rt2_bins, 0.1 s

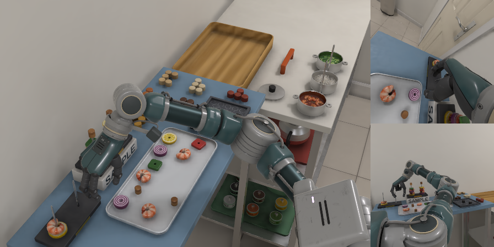R 614 -38 88, 1 0 -100, 18 98 0, 46, tips 15 16 124, 24 77 125, 7 78 125, -10 40 66, -21 39 59. Base. Camera 27 513 957, 42 -64 -65, -83 -55 0

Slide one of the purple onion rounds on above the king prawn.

0 125 121 122 128 127 140 132 128 128 128 128 128 128 128 128 128 128 128 128 128 128 128 128 128 128
